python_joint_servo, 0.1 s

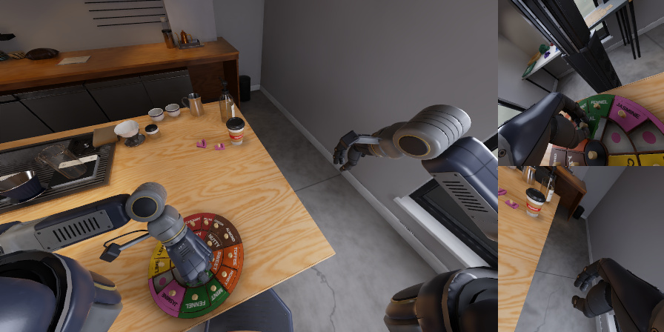R joints 70 79 -66 118 66 -88 40, 450 -266 1151, 0 0 -100, 100 2 0, 15, tips 15 32 124, 24 62 126, 6 61 125, -10 40 66, -21 39 59. L joints 72 75 -106 133 104 -77 -76, 183 145 1015, 1 -1 -100, 71 71 0, 6, tips 15 -36 124, 24 -56 125, 6 -58 126, -10 -40 65, -22 -39 59. Torso joints 672. Base. Camera 111 2 1530, 65 2 -76, 3 -100 0
right.servo_j([1.220, 1.384, -1.153, 2.063, 1.155, -1.544, 0.690])
right.gripper.move(0.015)
right.move_thumb(0.015, 0.032, 0.124)
right.move_index(0.024, 0.062, 0.126)
right.move_middle(0.006, 0.061, 0.125)
right.move_ring(-0.010, 0.040, 0.066)
right.move_little(-0.021, 0.039, 0.059)
left.servo_j([1.253, 1.318, -1.850, 2.322, 1.816, -1.350, -1.326])
left.gripper.move(0.006)
left.move_thumb(0.015, -0.036, 0.124)
left.move_index(0.024, -0.056, 0.125)
left.move_middle(0.006, -0.058, 0.126)
left.move_ring(-0.010, -0.040, 0.065)
left.move_little(-0.022, -0.039, 0.059)
torso.move(0.672)
base.move(0.000, 0.000, 0.000)

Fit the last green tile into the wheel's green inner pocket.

right.move_ring(-0.010, 0.040, 0.065)
left.servo_j([1.311, 1.301, -1.891, 2.325, 1.784, -1.334, -1.381])
left.gripper.move(0.003)
left.move_thumb(0.015, -0.038, 0.125)
left.move_index(0.024, -0.055, 0.125)
left.move_middle(0.006, -0.056, 0.125)
left.move_little(-0.021, -0.039, 0.058)
